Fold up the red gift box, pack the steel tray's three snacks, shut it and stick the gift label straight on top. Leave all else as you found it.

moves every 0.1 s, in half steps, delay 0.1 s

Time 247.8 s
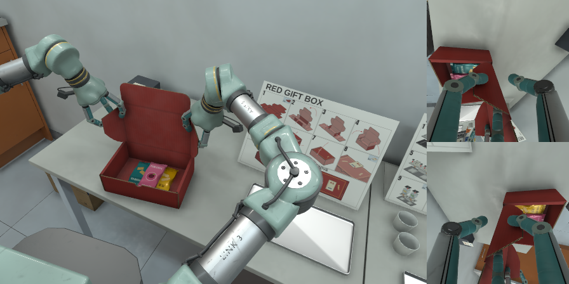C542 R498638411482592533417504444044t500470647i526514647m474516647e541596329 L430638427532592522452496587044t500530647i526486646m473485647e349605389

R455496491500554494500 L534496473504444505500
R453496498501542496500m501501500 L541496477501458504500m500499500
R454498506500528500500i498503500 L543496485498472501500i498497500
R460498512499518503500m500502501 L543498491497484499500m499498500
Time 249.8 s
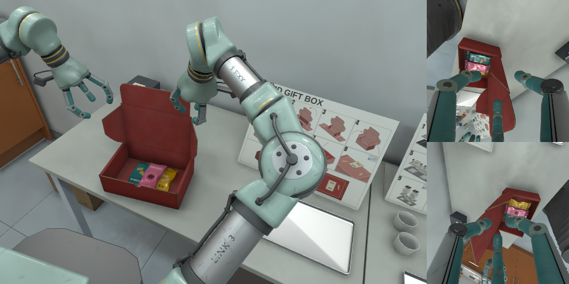C542 R492608401488593535442522422029t500479647i520512647m480511647e534577322 L422622420536593510443514581068t500542647i536479647m464479647e345598385

R403444551506470465500t500505500i496498500m505497500 L471480480458444494500
R404464567506470465500t500505500i496498500m505497500 L473480481458446494500
R415492577505472467500t500505500i496497500m505497500 L474482483461450495500
R427508575503474470500t500505500i495497500m505497500 L478484482463454497500
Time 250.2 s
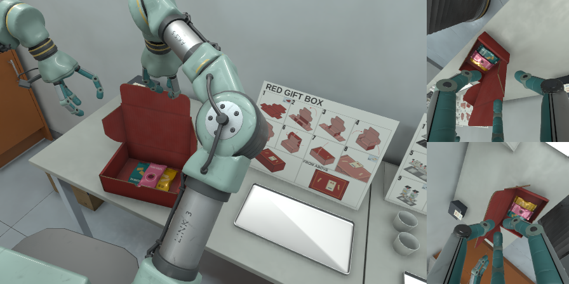C542 R475598411502593537464535413017t500486647i516509647m486508647e512566330 L417618417539592499420534549068t500542647i536479647m464479647e342598385

R448516562504482478500t500505500i495497500m505497500 L483486484470462499500
R464514547503490489500t500506500i495498500m505497500 L488488487477472501500
R482508524503496497500t500506500i495497500m505497500
R494502508i495497500m505497500 L498494494494494500500
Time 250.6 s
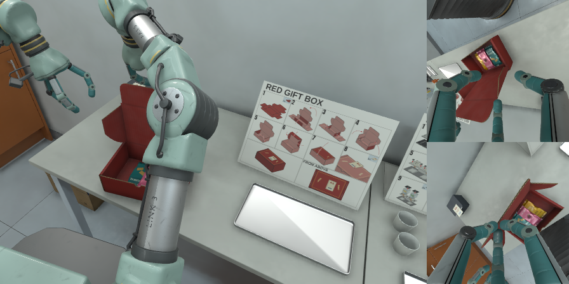C542 R465601422510592539478540411004t500492647i510506647m491505647e493568340 L413616415541591491412542523068t500542647i536479647m464479647e340598384

Ri495497499m505497499 L501498496
Rt500503499i498499499m503498498
Rt500506497i494497497m507495496
hold
hold
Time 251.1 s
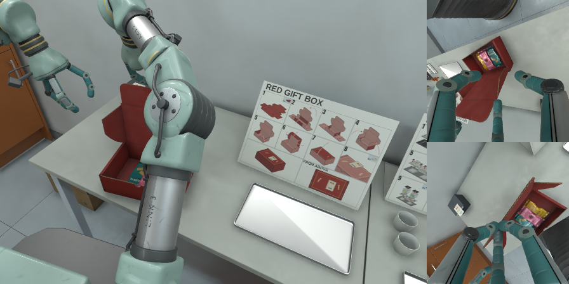C542 R464601423509591539479540411000t500494647i507505647m494505648e491568341 L413616414541590490412543521068t500542647i536479647m464479647e340598384

R503498497 L503496497
R506498498
L504496499
hold
Rt500505497m506496496
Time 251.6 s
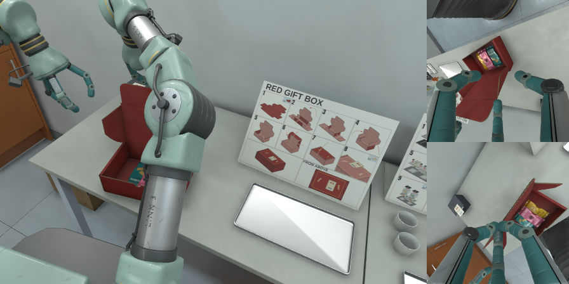C542 R465601423509591539479540411000t500494647i507505647m494505648e492569341 L413616415541591490412543521068t500542647i536479647m464479647e340598384

L501498496
Rt500504497
R501500496i495497497
R500512494m505497497
R502524493
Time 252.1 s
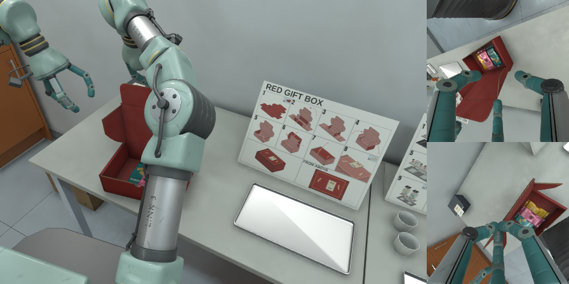C542 R465602423509591539479540411000t500494647i507504647m494504647e492569341 L413616414541591490412542521068t500542647i536479647m464479647e340598384

R502532493500502500500
R500530485502502499500
R493522463508502498500
R487514439513500496500
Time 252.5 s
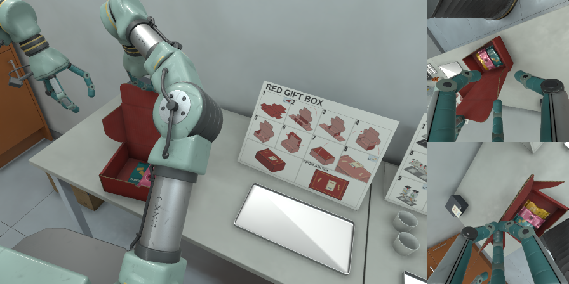C542 R465607423510591539478541411000t500494647i507504647m494504647e495570341 L413616415541591490412543521068t500542647i536479647m464479647e340598384

R482516422516500497500t500512494i486492491m514492491
R482522422518500497500t500523485i473485478m527484477
R484532428522500495500t500531476i465480464m536480462
R487540437523500493500t500529476
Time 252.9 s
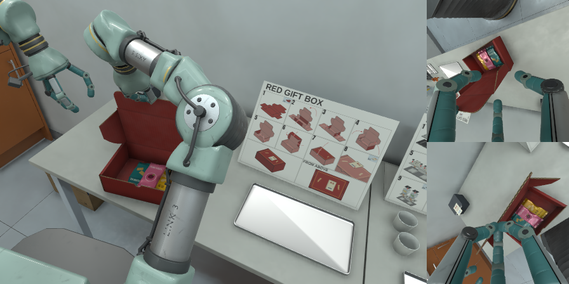C542 R462608412512587548479549415000t500494646i506504646m494504647e505566334 L413616414541590490412543521068t500542647i536479647m464479647e340598384

R489550445523500493500t500527479i467481468m533480466
R492560454521500494500t500528478i466480465m534479463
R494570466519500494500t500529479
R498574480517500495500m535478463
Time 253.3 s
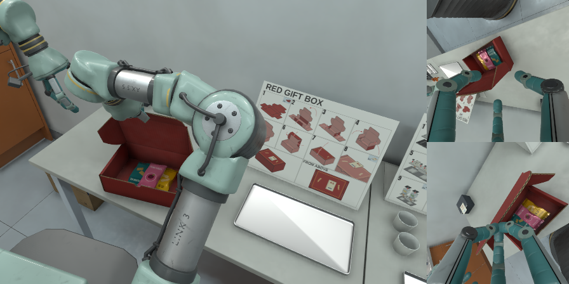C542 R459614400516576563482565426000t500496645i505504646m496505646e511564329 L413616414541591490412543521068t500542647i536479647m464479647e340598384

R501570491517500495500
R503566501515500495500t500528480i468481469m533479467
R506562513514500498500t500525483i471482474m530481473
R510560524510500499500t500522487i475484480m526483479
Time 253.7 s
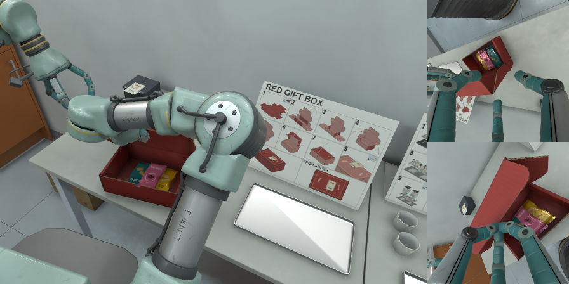C542 R459627398518568571484573434000t500496645i505504646m495505646e511567332 L413617415541591490412542521068t500542647i536479647m464479647e340598384

R510554532510500497500t500518490i479487484m522485483
R509546531508500498500t500515492i483489488m519487487
R508528519506500498500t500516490i481488486m520487485
R503504501t500517490m521486484
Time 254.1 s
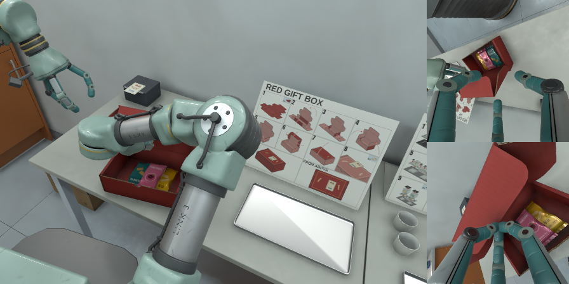C542 R460637404519563576485578439000t500496646i506504646m495505647e511573338 L413616414541591490412542521068t500542647i536479647m464479647e340598384

R497474476t500518489i479487484m522485483
R492448461497502499500t500516490i481488485m521486484
R491426459486502502500t500501497i495496494m506495493
R495418462479502506500t500477500i517509500m483508499
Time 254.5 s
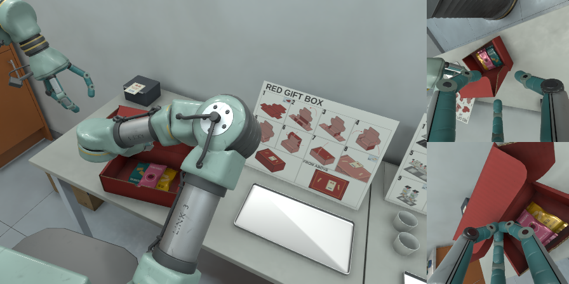C542 R459634401519562576485578440000t500495646i506504646m495505647e510571336 L413616415541591490412543521068t500542647i536479647m464479647e340598384

R502424466483500507500t500465500i530517501m470517500
R509436468489504512500t500470501i528517502m471517502
R516444470488518529500t500483500i517510501m481510501
R521448473483532547500
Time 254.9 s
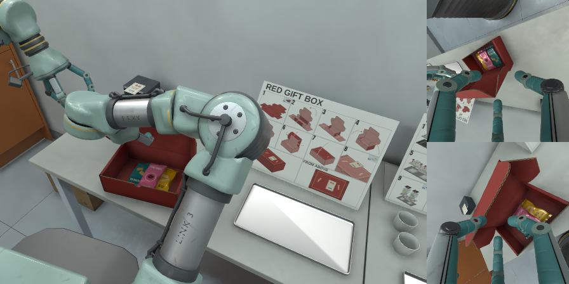C542 R459621395517570569481571432053t500464647i530517647m471517647e513565328 L413616414541591490412543521068t500542647i536479647m464479647e340598384

R532452482478540557500
R542458493476542558500
R550466507473544554500
R553476517470546553500
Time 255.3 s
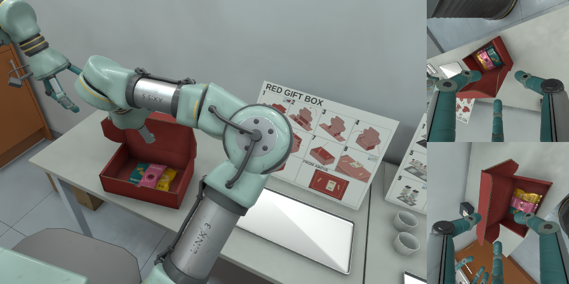C542 R464612391506582556446550433067t500458647i536521647m464521647e522568325 L413616414541591490412543521068t500542647i536479647m464479647e340598384

R555484523469548549500
R556488525469548547500
R554490527465550544500
R555494529463550543500 L508496500499500503500
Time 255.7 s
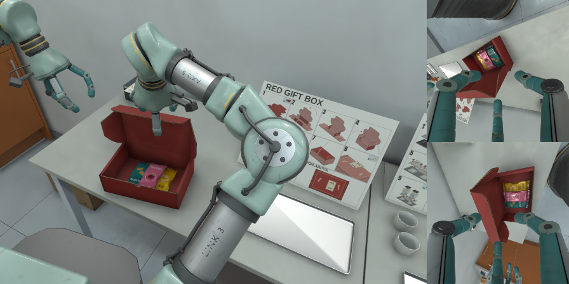C542 R474609395492592539416515447067t500458647i536521647m464521647e528574326 L413616414541591490412542521068t500542647i536479647m464479647e340598384

R552500532462552539500 L535494510495500504500
R550508533461552535500 L560494519494502506500
R547516536458552532500 L577494524490502507500
R543520537457550530500 L577494526490500509500
